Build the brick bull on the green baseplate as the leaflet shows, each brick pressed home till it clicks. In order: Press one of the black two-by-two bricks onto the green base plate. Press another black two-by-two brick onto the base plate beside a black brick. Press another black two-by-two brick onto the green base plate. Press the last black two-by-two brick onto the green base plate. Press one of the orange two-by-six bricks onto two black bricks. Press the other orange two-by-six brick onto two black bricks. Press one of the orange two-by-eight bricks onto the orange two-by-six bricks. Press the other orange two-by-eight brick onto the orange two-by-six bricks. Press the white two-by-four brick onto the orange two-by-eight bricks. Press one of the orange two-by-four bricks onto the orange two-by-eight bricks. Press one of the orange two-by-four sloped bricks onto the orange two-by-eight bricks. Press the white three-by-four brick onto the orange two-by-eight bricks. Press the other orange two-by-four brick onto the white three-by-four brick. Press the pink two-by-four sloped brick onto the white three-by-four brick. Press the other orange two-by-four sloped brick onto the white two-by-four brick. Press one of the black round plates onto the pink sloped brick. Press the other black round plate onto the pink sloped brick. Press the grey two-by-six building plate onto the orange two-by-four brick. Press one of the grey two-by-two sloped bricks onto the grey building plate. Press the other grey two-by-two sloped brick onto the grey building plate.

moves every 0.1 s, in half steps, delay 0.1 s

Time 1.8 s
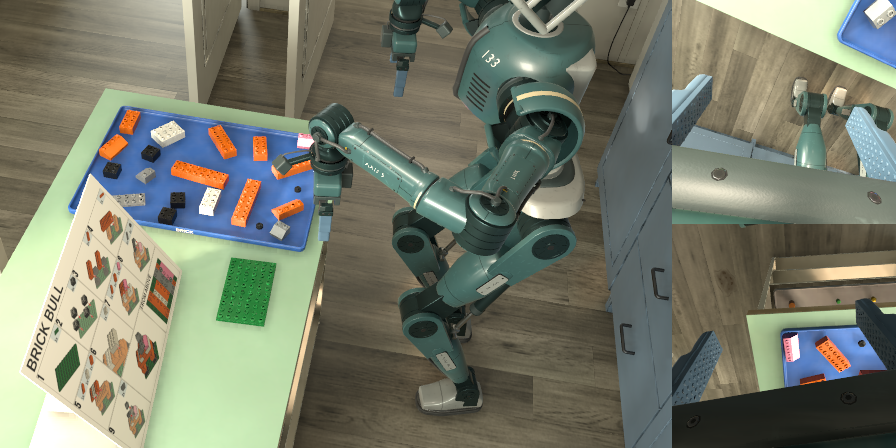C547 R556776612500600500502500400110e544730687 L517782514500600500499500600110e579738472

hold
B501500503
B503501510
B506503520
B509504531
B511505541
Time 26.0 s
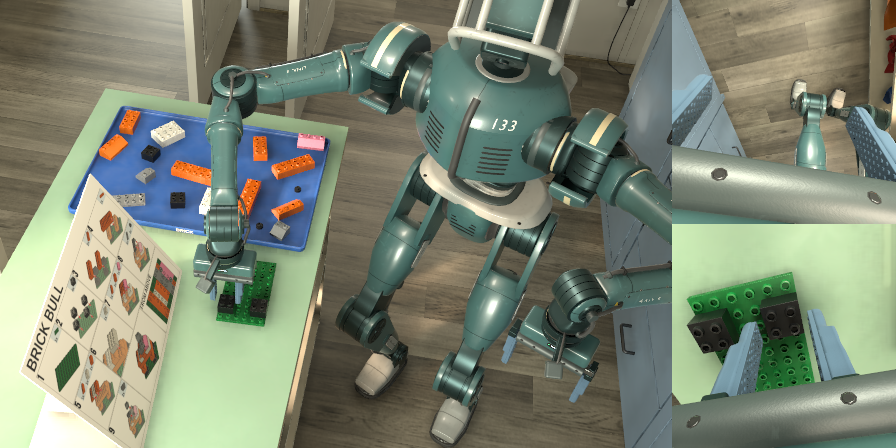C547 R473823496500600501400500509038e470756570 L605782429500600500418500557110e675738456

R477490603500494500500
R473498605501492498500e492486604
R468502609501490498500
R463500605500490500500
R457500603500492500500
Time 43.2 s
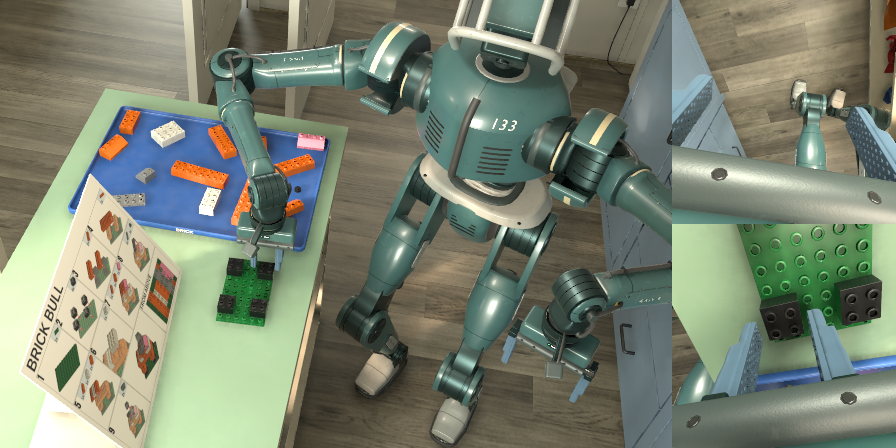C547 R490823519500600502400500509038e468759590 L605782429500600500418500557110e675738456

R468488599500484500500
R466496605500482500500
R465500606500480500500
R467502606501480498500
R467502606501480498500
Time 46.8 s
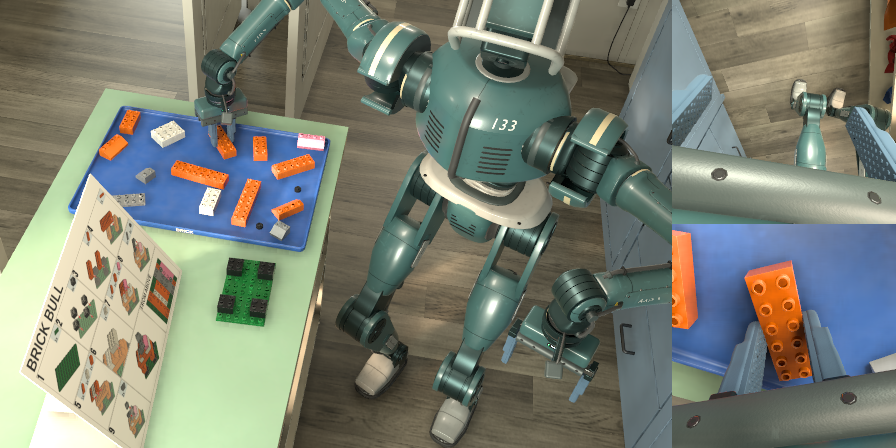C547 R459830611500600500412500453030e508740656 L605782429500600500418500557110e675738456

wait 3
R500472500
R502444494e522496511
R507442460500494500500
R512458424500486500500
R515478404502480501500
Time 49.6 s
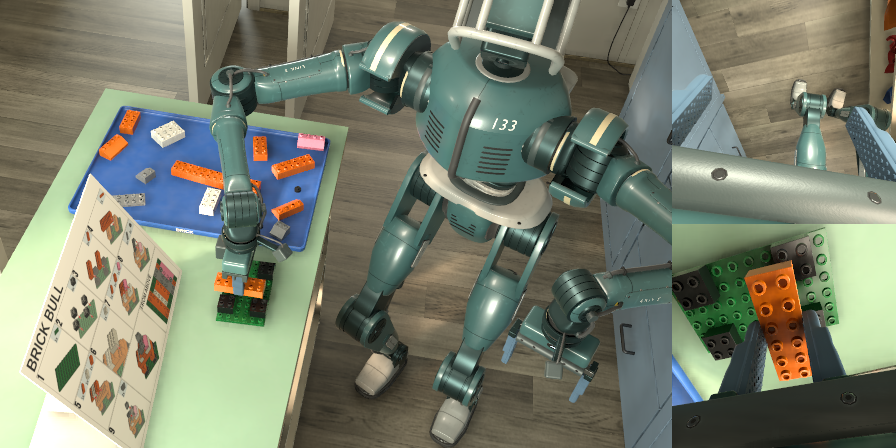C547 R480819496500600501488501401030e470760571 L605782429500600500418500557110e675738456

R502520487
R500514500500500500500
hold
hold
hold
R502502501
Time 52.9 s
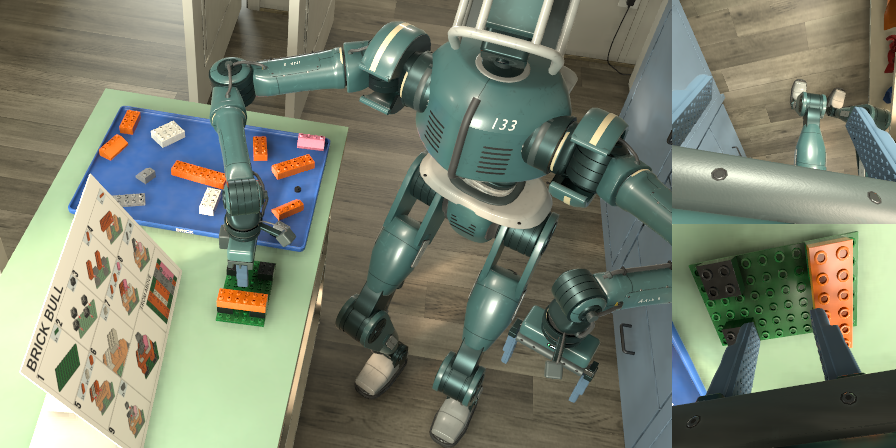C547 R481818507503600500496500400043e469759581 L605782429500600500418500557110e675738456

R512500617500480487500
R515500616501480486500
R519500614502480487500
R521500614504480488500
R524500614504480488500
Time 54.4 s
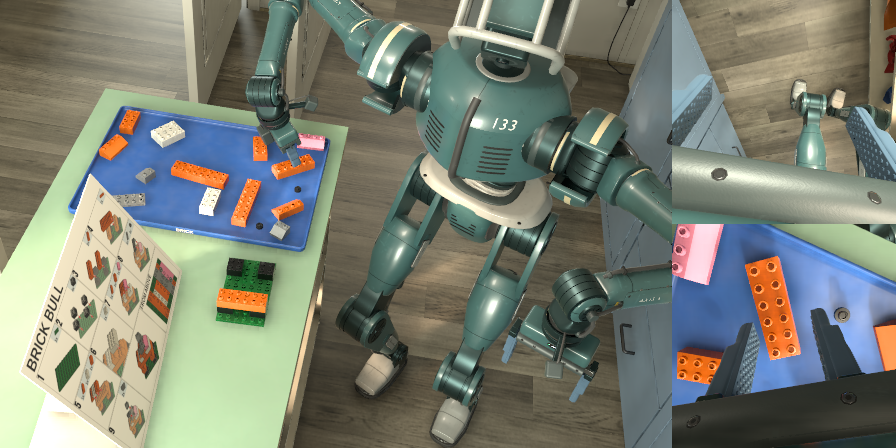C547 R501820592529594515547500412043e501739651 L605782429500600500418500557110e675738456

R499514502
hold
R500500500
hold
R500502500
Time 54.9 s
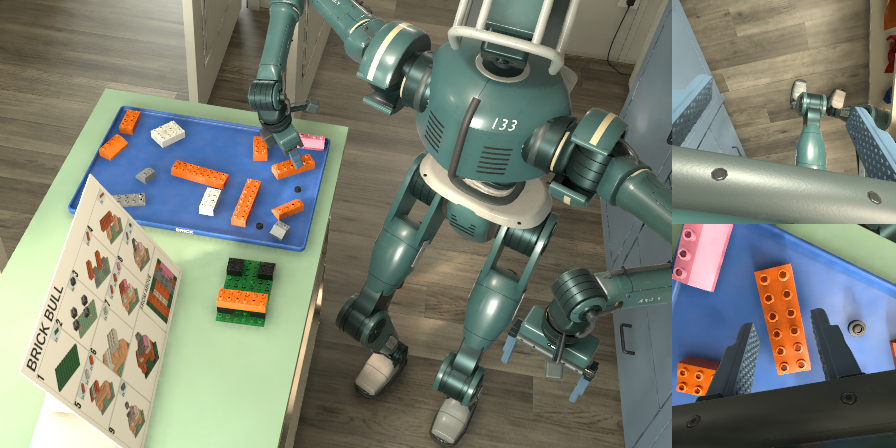C547 R502824594529594516548500412043e501738651 L605782429500600500418500557110e675738456

R502510501
R502520504500502500500
R500526503
R500526500
R500518500
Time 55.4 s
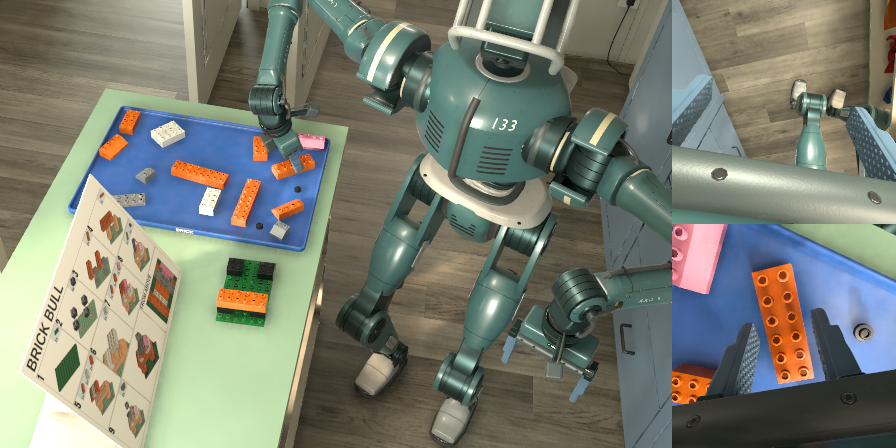C547 R502828595530594516547500412043e499739650 L605782429500600500418500557110e675738456

R500512500
R500506500
hold
hold
R500500500500500500460
R500500500500500500460
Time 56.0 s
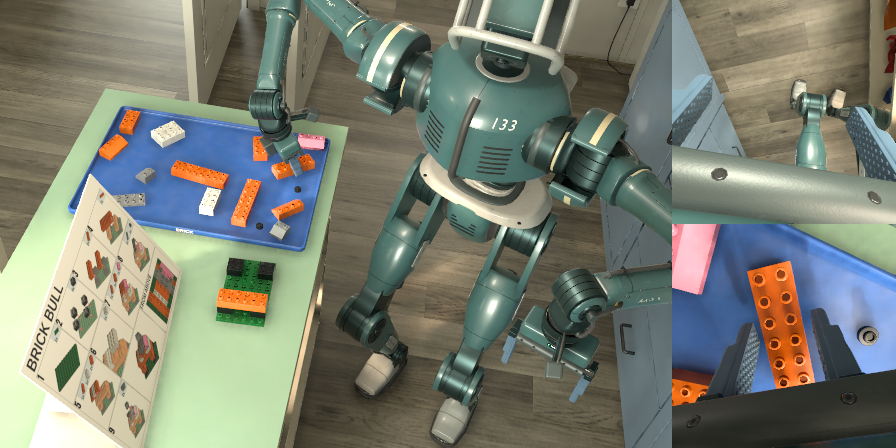C547 R502830595530594516547500412042e498739649 L605782429500600500418500557110e675738456

R500500500500500500460
R500500500500500500467
hold
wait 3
R500472500e518500513
R498444493500502500500e527500521
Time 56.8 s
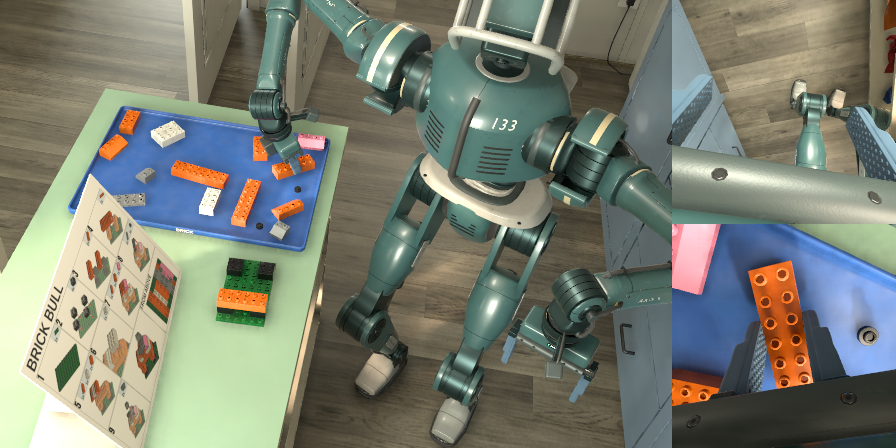C547 R502830595530594516547500412030e498739649 L605782429500600500418500557110e675738456

R492436464500508500500
R483446430500512500500
R477466405500518500500
R477482392500524500500
R476494389500526500500
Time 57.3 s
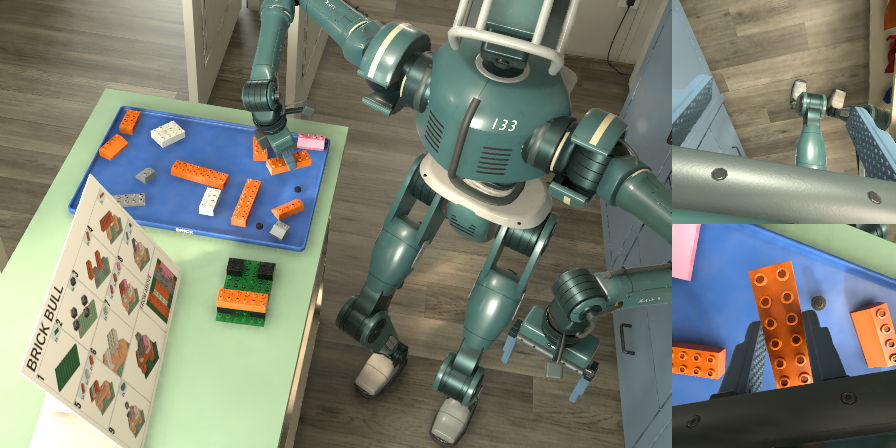C547 R498817579531594513538500407030e489745642 L605782429500600500418500557110e675738456

R473500387500526500500
R473502389499526502500
R475502388499526502500
R473500389499526502500
R472500388500526500500e463522409
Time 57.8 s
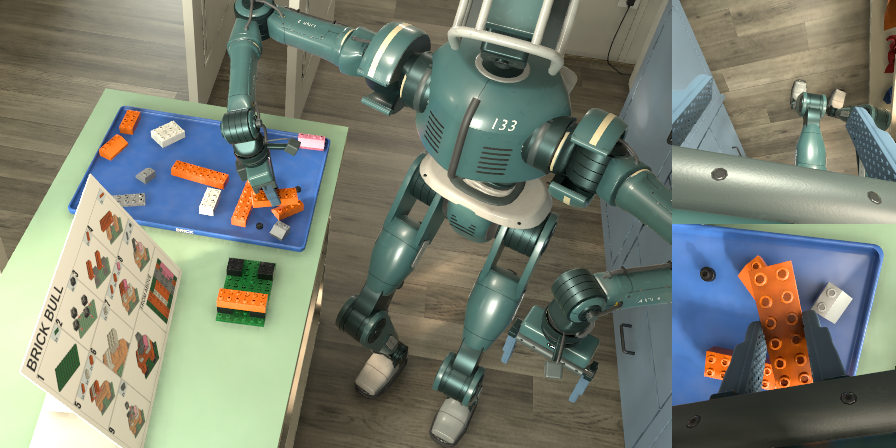C547 R492816553533594507517501401030e476752623 L605782429500600500418500557110e675738456

R472500388499526502500e470514407
R473502389499524502500
R474508398499522502500
R478514410500518500500
R487528448
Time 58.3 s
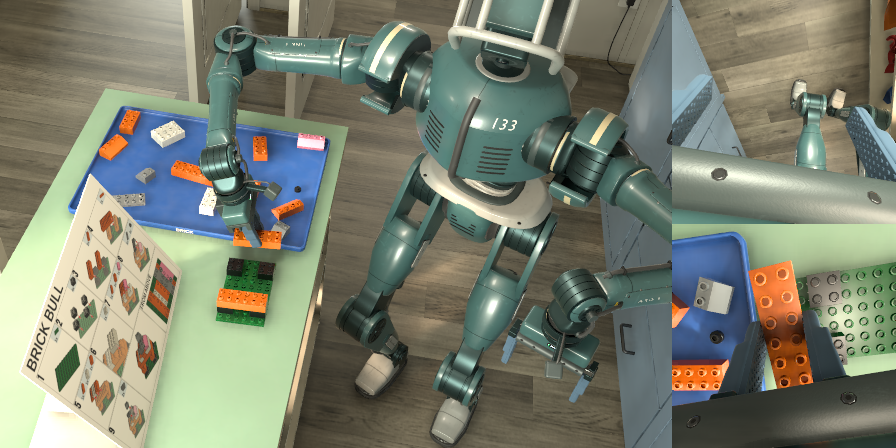C547 R485817521534594499493501400030e468758595 L605782429500600500418500557110e675738456

R496538482499502502500
R499530502
hold
hold
hold
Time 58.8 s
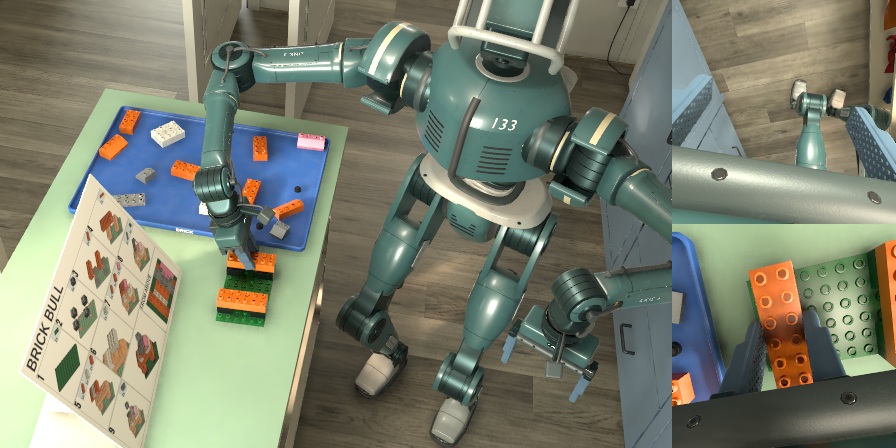C547 R484823517533594498491501400030e469760592 L605782429500600500418500557110e675738456

R497500500
R496502499498502499500
R497504498
R498506499
R500508500
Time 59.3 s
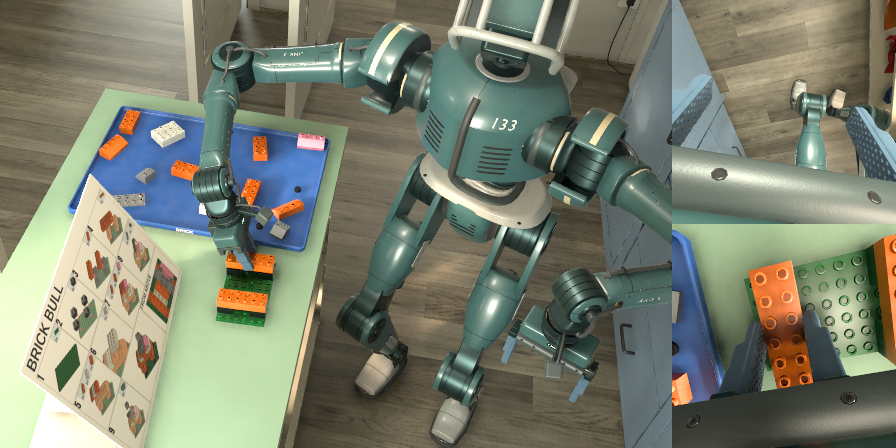C547 R483823516534594497490500401030e469761593 L605782429500600500418500557110e675738456

R502510501
R502516501
R502522501502500501500
R503530502
R504536501
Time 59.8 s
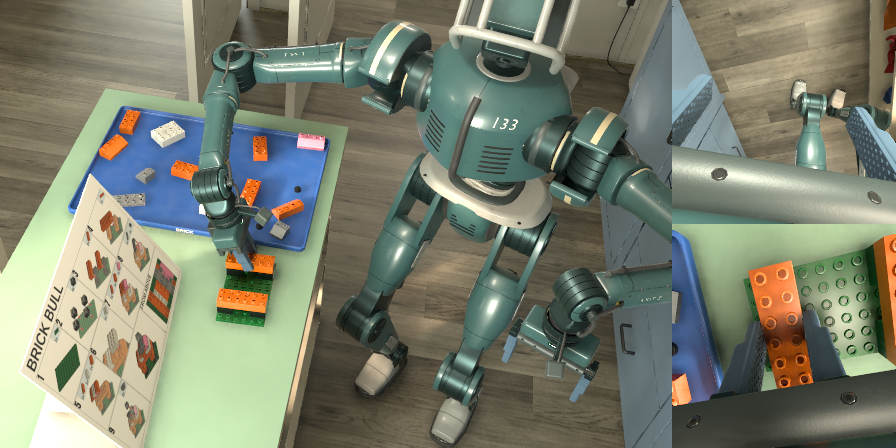C547 R483823516534594497490500401030e469761592 L605782430499600500418500557110e675738456

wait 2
R503536502
hold
R503532502
R502514501
R500498500500500500500
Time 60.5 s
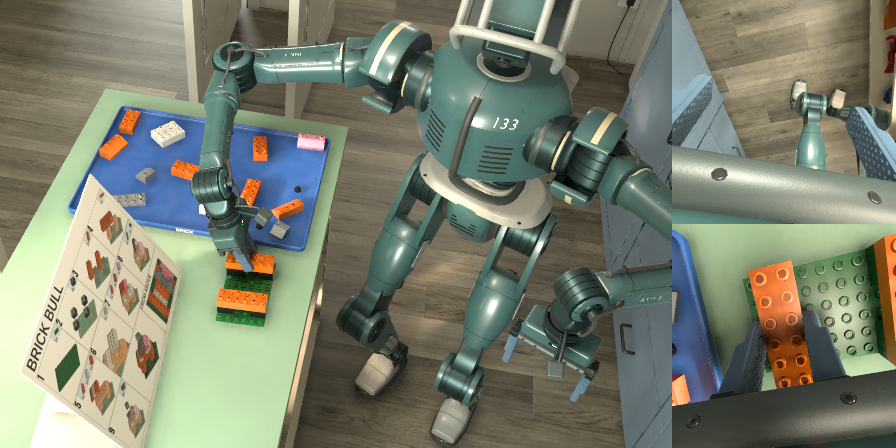C547 R483824516534594496490500401030e469761592 L606782430499600500418500557110e675738456

R500494500
hold
hold
hold
R500500500
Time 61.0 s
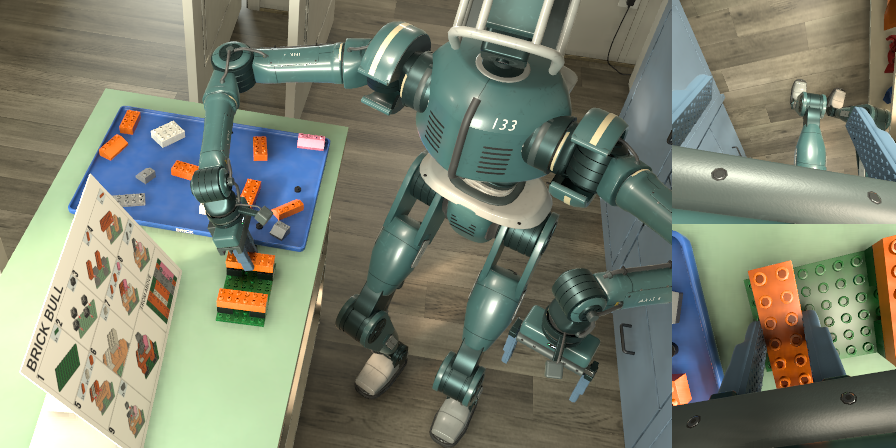C547 R483823516534594496490500401030e469761593 L605782429500600500418500557110e675738456

hold
hold
hold
R502502501
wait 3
R500500500500500503500
hold
R500504500
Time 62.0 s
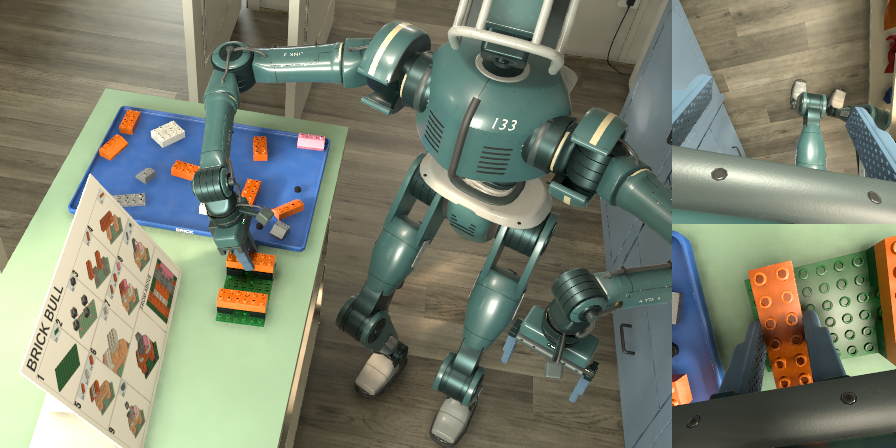C547 R484823517533594497490500401030e469761593 L605782429500600500418500557110e675738456

R498506499
hold
R497502500
R500502500
R501502498
R503502500
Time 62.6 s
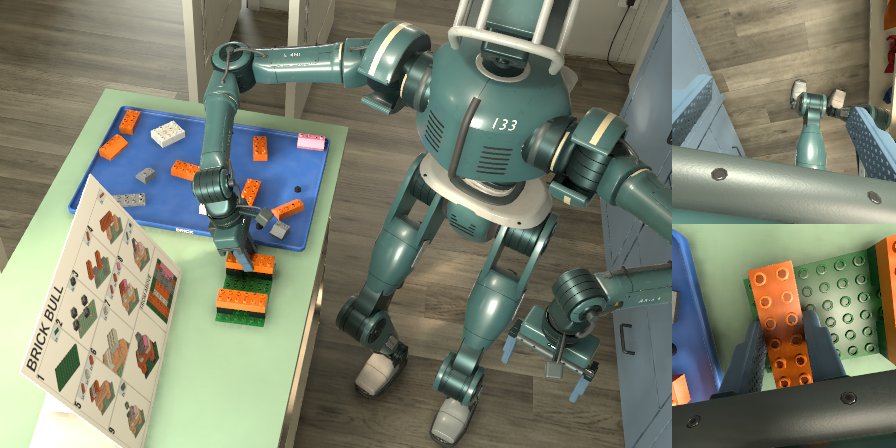C547 R483824516533594497490500401030e469761593 L605782429500600500418500557110e675738456

hold
R500502503
hold
R499504502
R500508500
R500514500
R500520500
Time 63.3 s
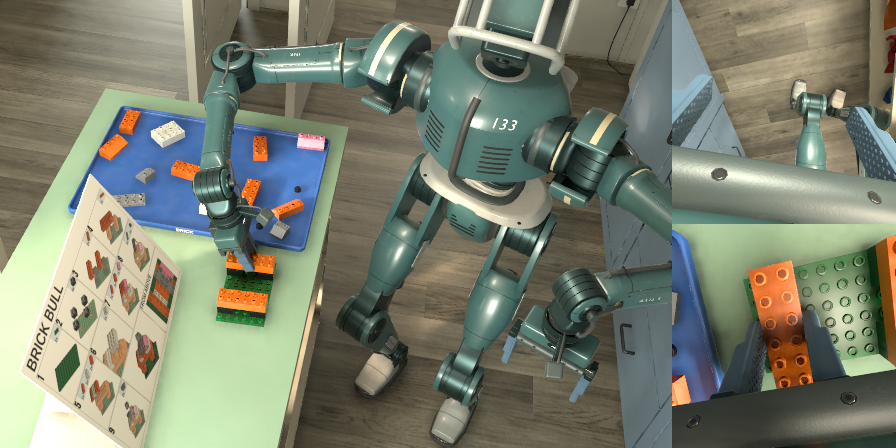C547 R484824517534594496490500401030e469761593 L605782429500600500418500557110e675738456

R500526500
R502532501
R503528500
hold
hold
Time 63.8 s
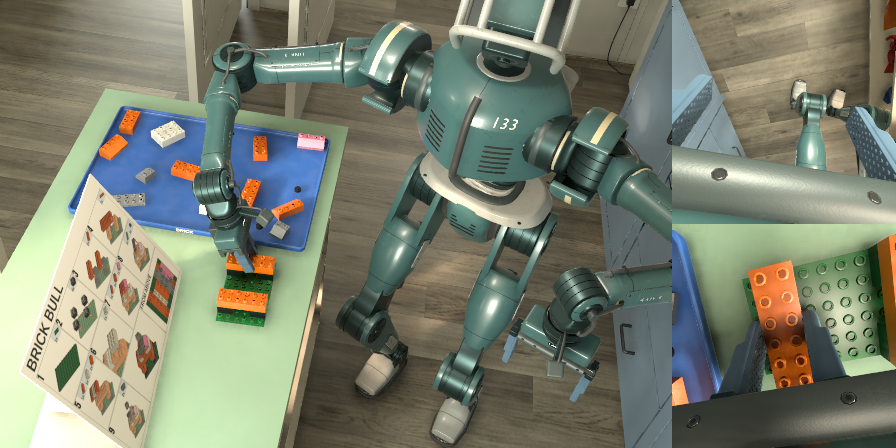C547 R484825517534594496490499401031e469762593 L605782430499600500418500557110e675738456

R500514500
R500502500500500500510
R500498500500500500508
hold
hold
R498494499
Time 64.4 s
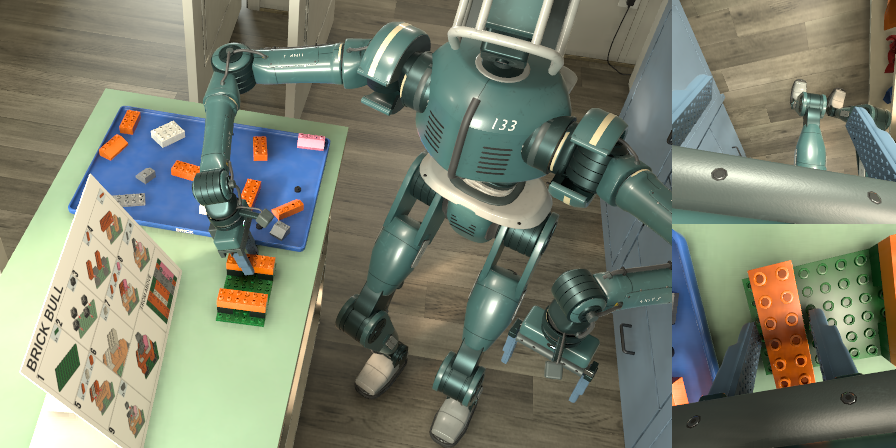C547 R484825517534594496490500401041e469762593 L605782429500600500418500557110e675738456

R498472499
R496450505e497474510
R481456538500502503500
R464480573501504508505
R453496595502508511500
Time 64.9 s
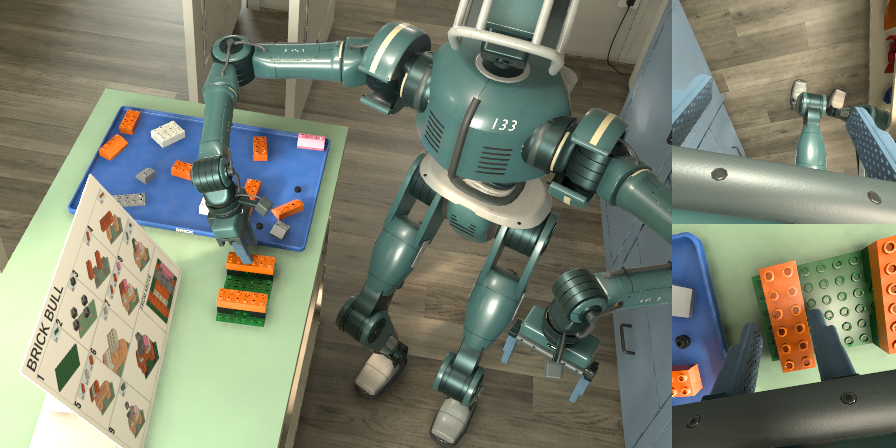C547 R482817519533594496489499401038e468758596 L605782429500600500418500557110e675738456

R452500597503508512500
R452502597504508515500
R452502597504508515500
R451500598504508515500
R449500597505508514500
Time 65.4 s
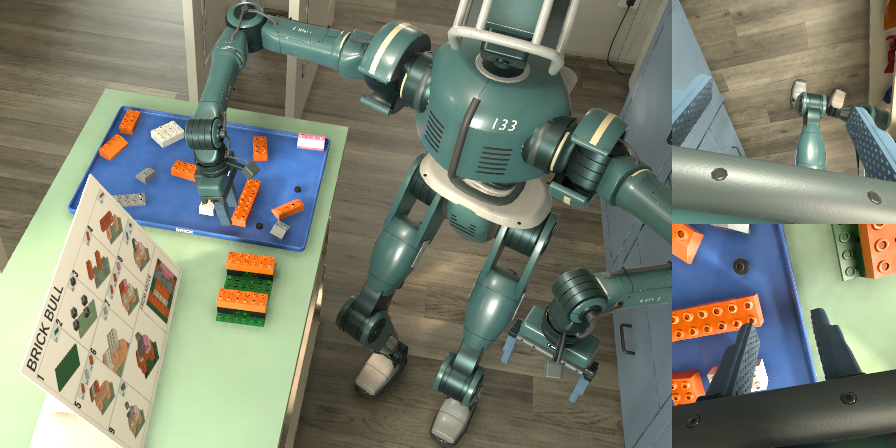C547 R469817545520598496482499402043e474753620 L605782429500600500418500557110e675738456

R450500595505508514500
R452500597505508514500
R452502597504508515500
R453508595505508514500
R460520580506506512500e531490536
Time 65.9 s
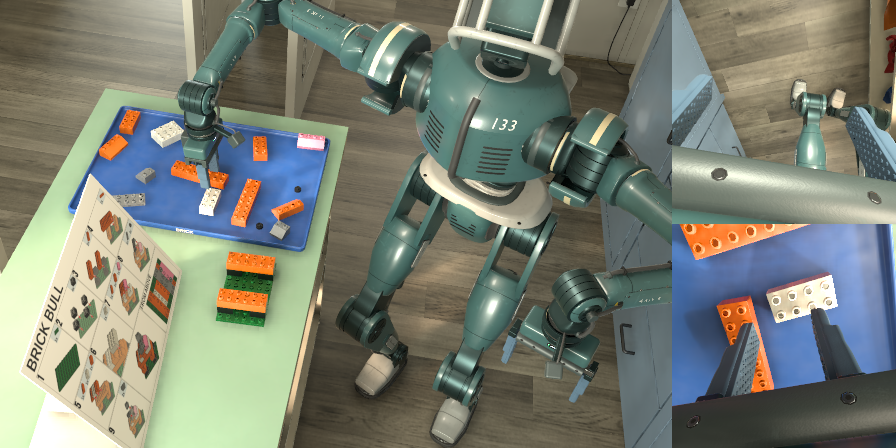C547 R456817570507600498475499403043e485747637 L605782429500600500418500557110e675738456

R470530560504506511500
R483530532
R496526512
R500514500
hold
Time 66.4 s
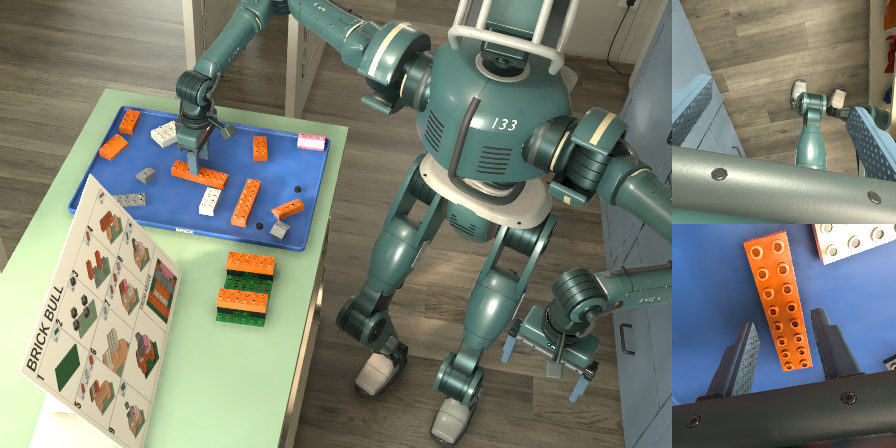C547 R449824583500600500471500404043e489745642 L605782429500600500418500557110e675738456

R500500500
hold
R500502500
R501508498
R503514500
R503520500
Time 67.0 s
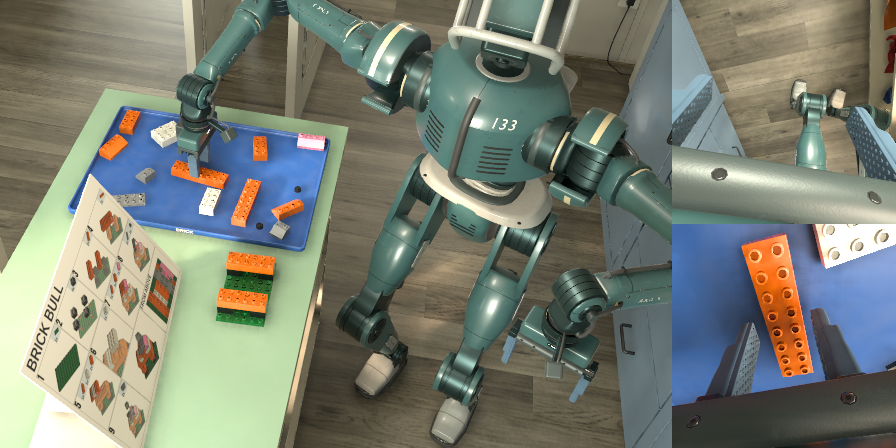C547 R450826583500600500471500404043e489745642 L605782429500600500418500557110e675738456

R500524500
R500520500
R500512500
R500506500
hold
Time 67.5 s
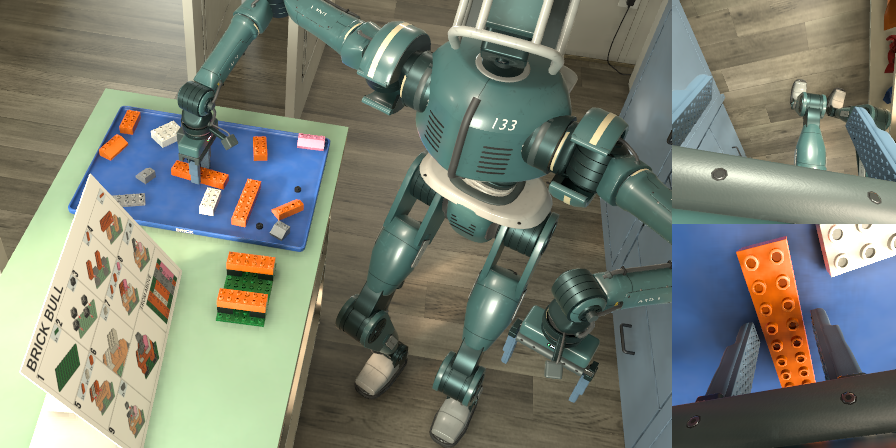C547 R450830583500600500470500404043e488746641 L605782429500600500418500557110e675738456

hold
R501500498500500500460
R501498498500500500460
R500500500500500500460
R500500500500500500465
hold
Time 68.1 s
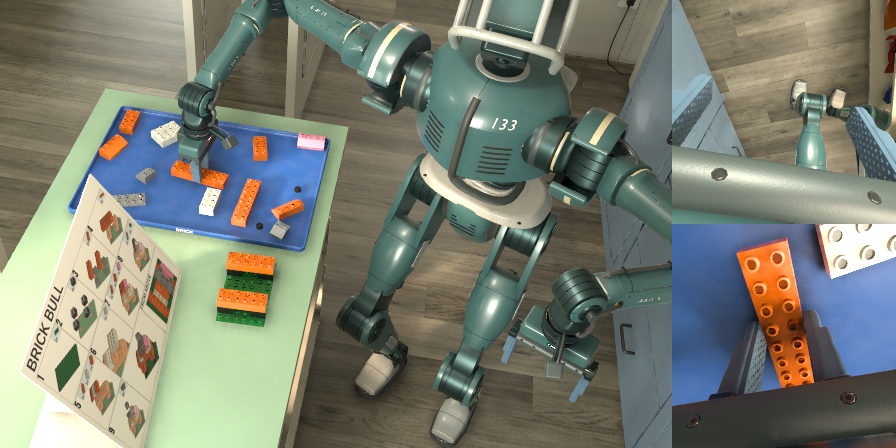C547 R450830583500600500471500404031e488746641 L605782429500600500418500557110e675738456

hold
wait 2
R500470500
R501442496500502500500
R510432470500514500500
R520440440500526500500
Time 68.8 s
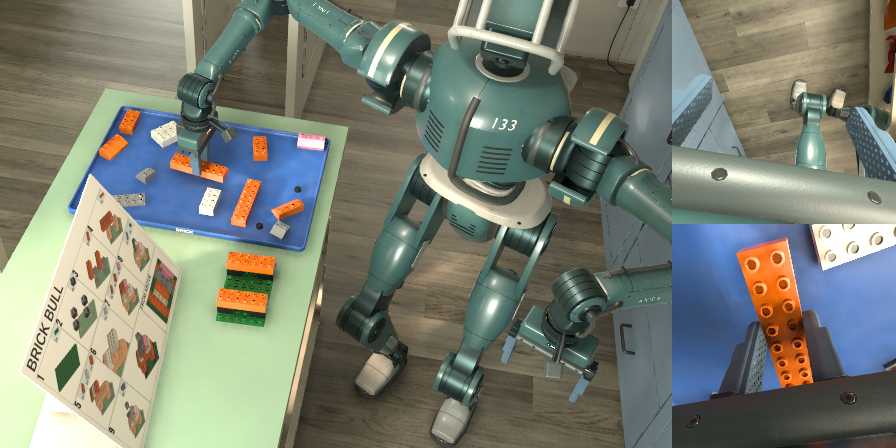C547 R451821581500600500467500406030e489745642 L605782429500600500418500557110e675738456

R528460416500538500500
R534478405500546500500
R536492399500552500500
R534496398500554500500
R533500400500552500500
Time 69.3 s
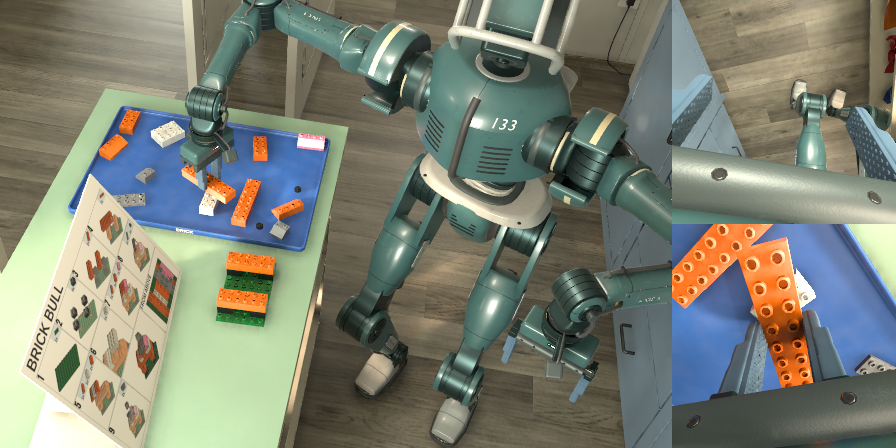C547 R459814556500600501432501427030e479750628 L605782429500600500418500557110e675738456

R535500401499552502500
R535500401499552502500e464518415
R536500399499552502500
R535500401499552502500
R536502399500552500500
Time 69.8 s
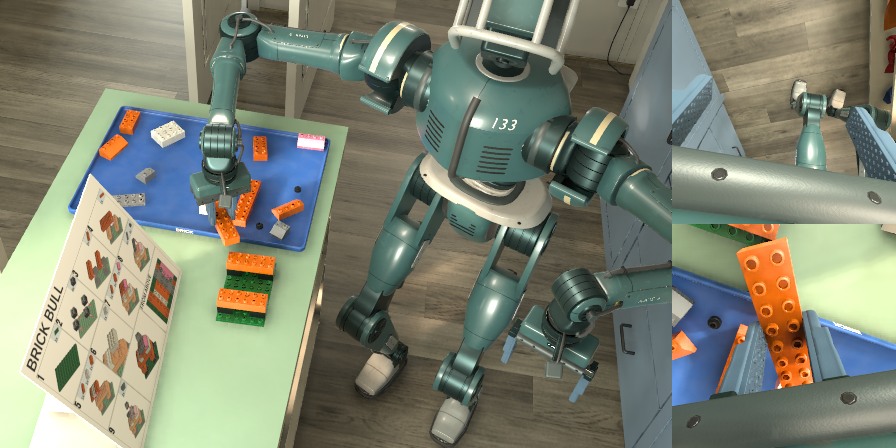C547 R469814530500600501406501466030e470756605 L605782429500600500418500557110e675738456

R535500401500552500500
R535500401499552502500
R532500411499544502500
R524502428498534499500e503502430
R514510458498520499500
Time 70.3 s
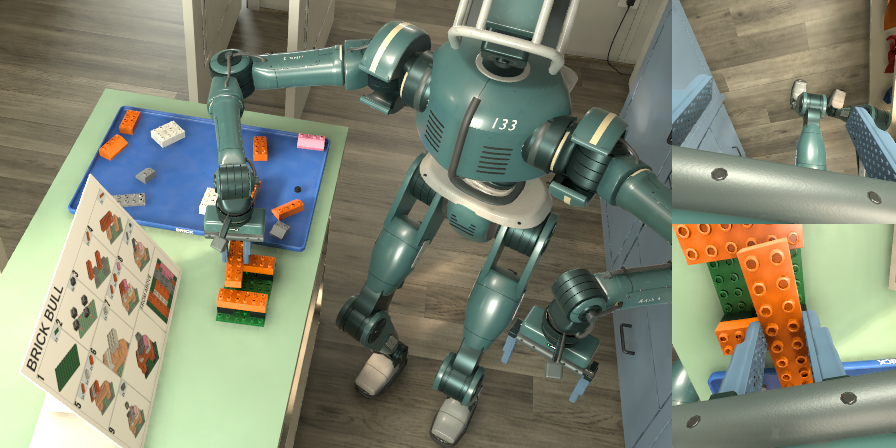C547 R478815506501600501400501507030e469759581 L605782429500600500418500557110e675738456

R505516486
R500514500
hold
hold
hold
R500504500
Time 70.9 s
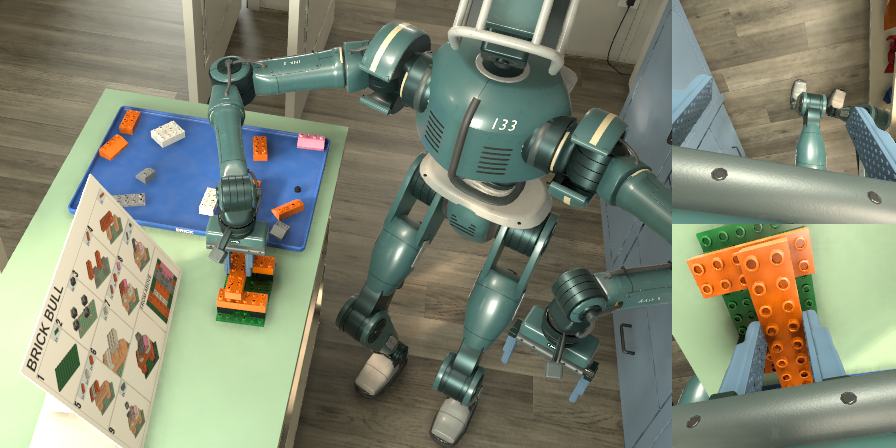C547 R478817505501600501401501510030e469760579 L605782429500600500418500557110e675738456

R498508499
R498510499
R500508500
R500508500
R500510500
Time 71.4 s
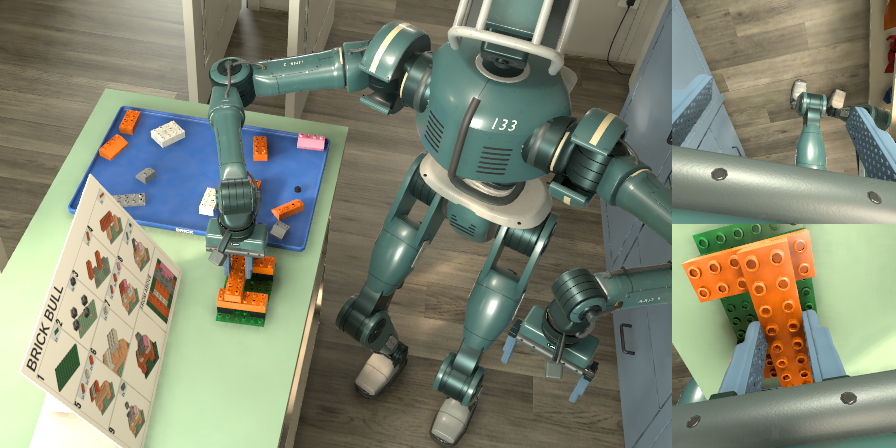C547 R478819504502600500401501510030e469760579 L605782429500600500418500557110e675738456

R500514500
R500520500
R500528500
R500532500
R500528500
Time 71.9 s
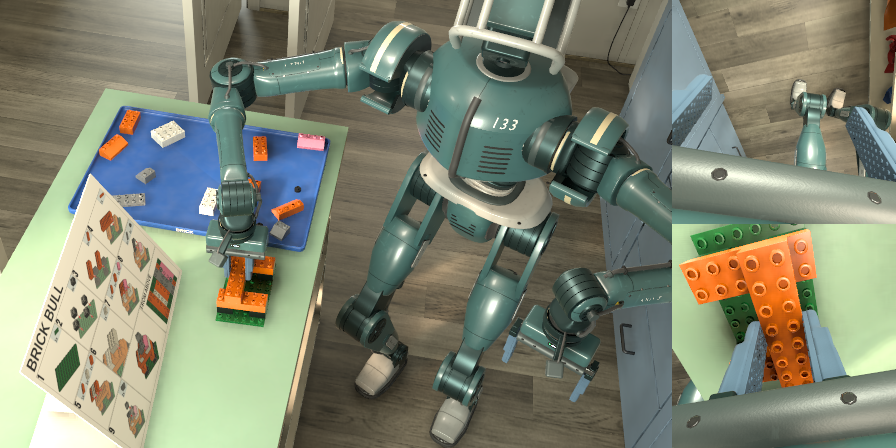C547 R478820504501600500401501510030e469761579 L605782430499600500418500557110e675738456

hold
hold
R500514500
R500504500500500500510
R500500500500500500508
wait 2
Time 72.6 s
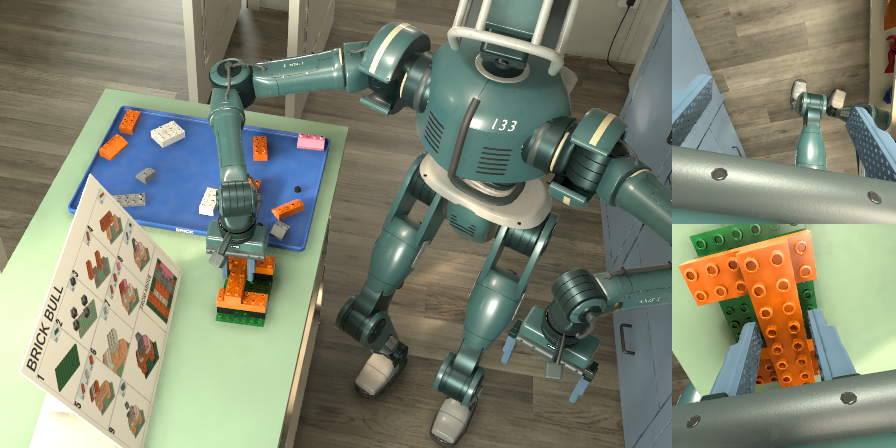C547 R478820504501600500401501510038e469761579 L605782429500600500418500557110e675738456

R500494500
R498478499
R500460507
R500466540500502500500
R501482578
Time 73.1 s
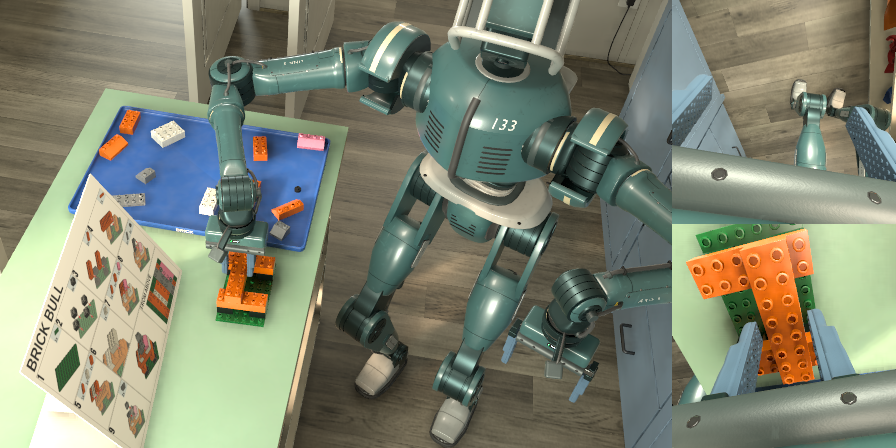C547 R478816505501600500401501510038e469759580 L605782429500600500418500557110e675738456

R498494602500504500500
R499498604500506500491
R500502603
R500502603500504500500
R502502604500506500500
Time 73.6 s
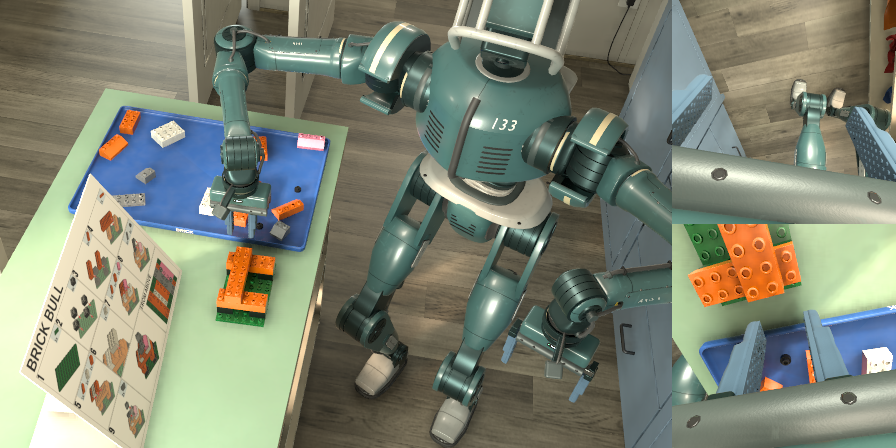C547 R477813532501600499401501514029e471755610 L605782429500600500418500557110e675738456

R500506603503506500500
R500512603503506500500
R499520597
R500534580500504500500
R499544557
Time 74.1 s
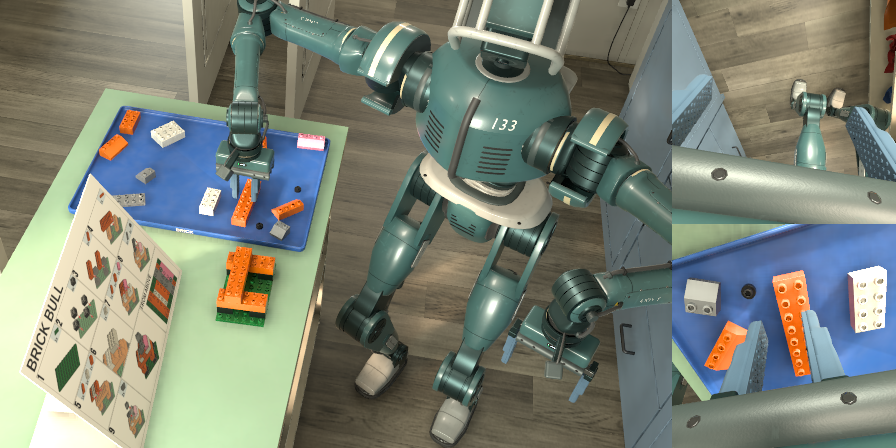C547 R477817558500600500402500519029e482748633 L605782429500600500418500557110e675738456

R500540530500502500500
R500530510
R500516500
hold
hold
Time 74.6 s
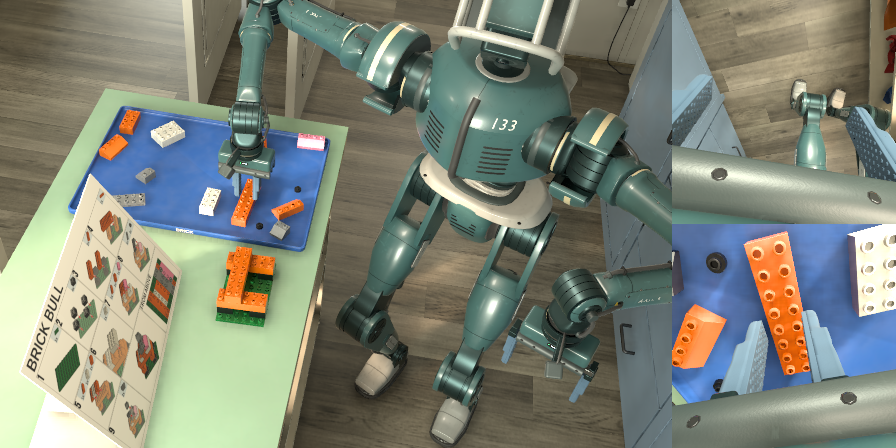C547 R477824564500600500402500520029e484747635 L605782429500600500418500557110e675738456

hold
R498504499
R498508499
R500498500
R500488500
R500496500
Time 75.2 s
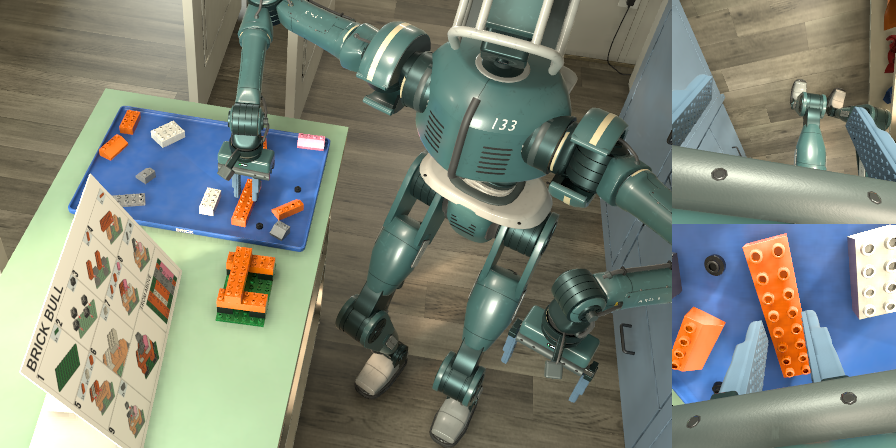C547 R477824563500600500402500520029e484747635 L605782429500600500418500557110e675738456

R500514500
R500524500
R500524500
hold
hold
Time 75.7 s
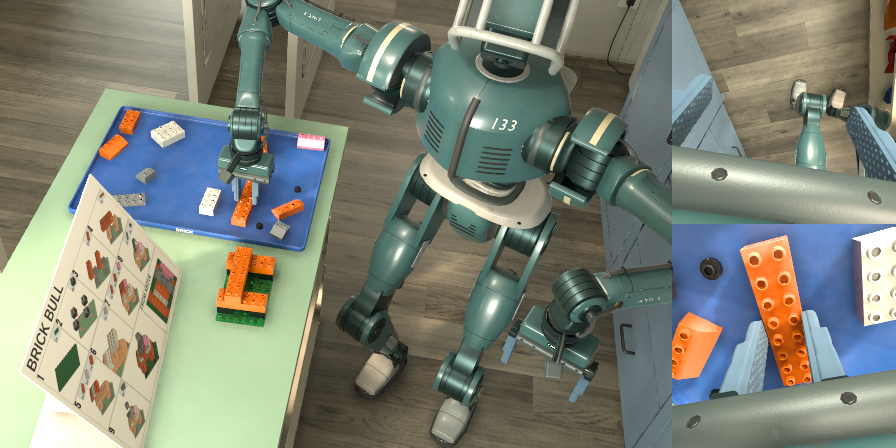C547 R477828563500600500402500520029e483748634 L605782429500600500418500557110e675738456

R500502500
hold
hold
R500500500
R500498500
hold
hold
R500498500500500500471
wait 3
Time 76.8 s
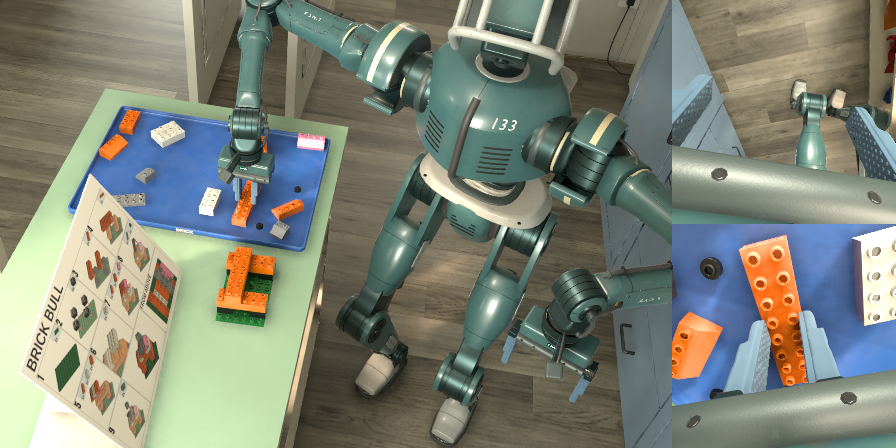C547 R477828563500600500402500520025e483748634 L605782429500600500418500557110e675738456

hold
hold
R500472500
R499442494
R503426472
R508428443500498500500
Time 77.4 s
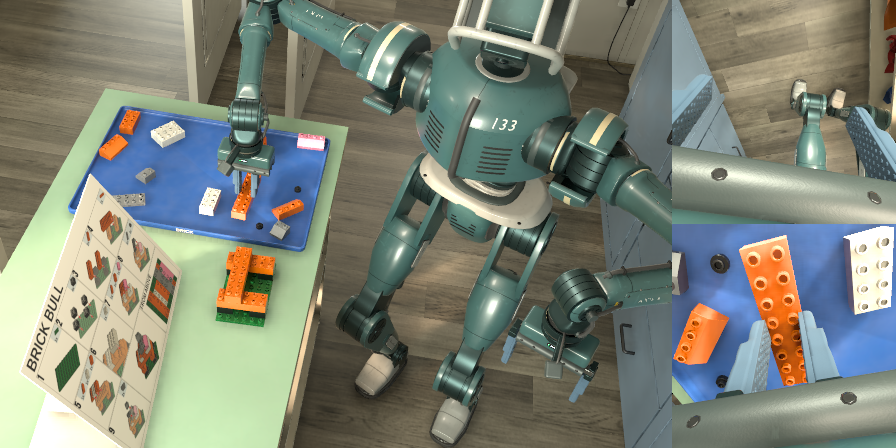C547 R477818561500600500402500520024e483747635 L605782429500600500418500557110e675738456

R513446417500496500500
R514466402501494498500
R515480394e448526390
R517488392500496500500e457516387
R515492394499494502500
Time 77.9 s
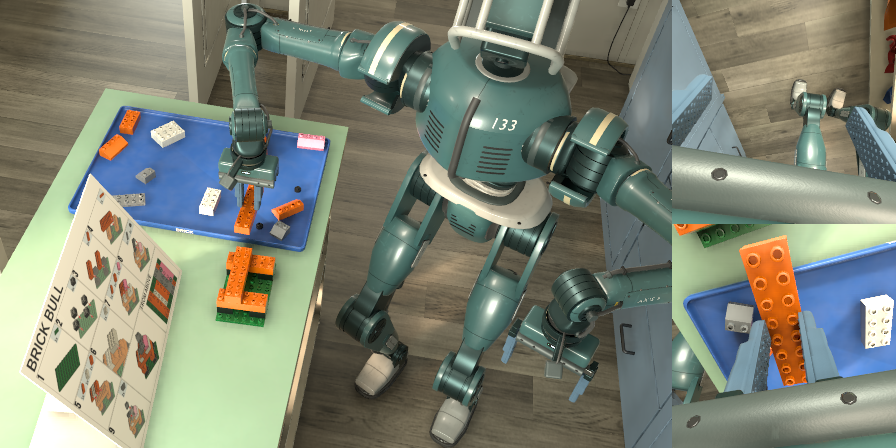C547 R481809539501600501401501517024e473753617 L605782429500600500418500557110e675738456

R517496395500494500500
R517498392500494500500
R517500395499494502500
R514500405
R511502423500496500500
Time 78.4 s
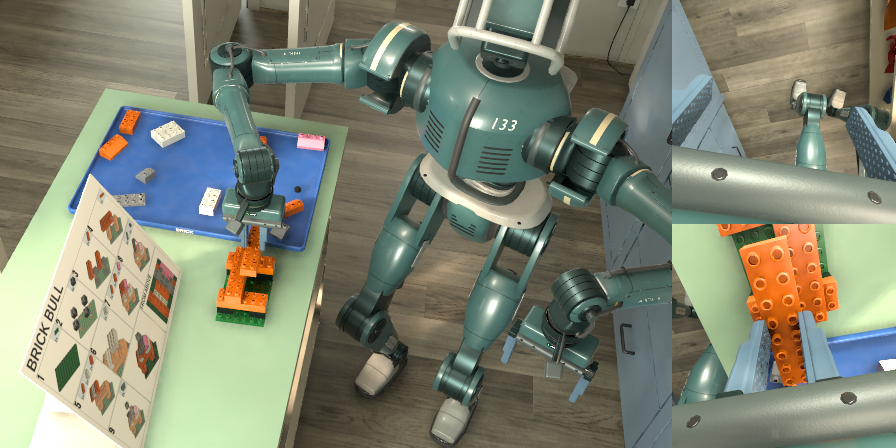C547 R486808509500600501401500511024e468757582 L605782429500600500418500557110e675738456

R505510456498498499500
R502518487
R500514500
hold
hold
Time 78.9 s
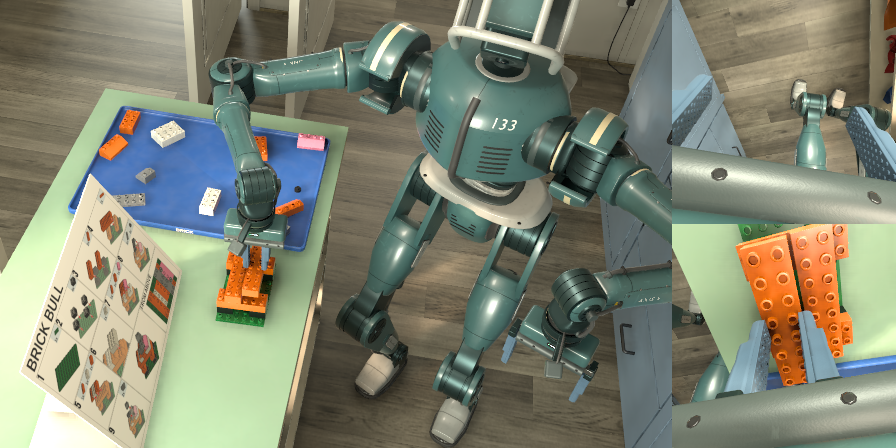C547 R486810503501600500401501510024e469759577 L605782429500600500418500557110e675738456

hold
R499512502
R499524502498500499500
R499526502
R499520502
R499512502
